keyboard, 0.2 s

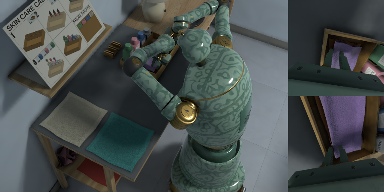R 158 1427 1459, -23 97 11, -85 -26 45, 20. L 74 1425 1304, -23 97 13, -85 -26 45, 20. Base. Camera 1481, 1 79 61, 100 -1 0

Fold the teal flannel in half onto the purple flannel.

R> d4 r13 s2 L> d4 r13 s2
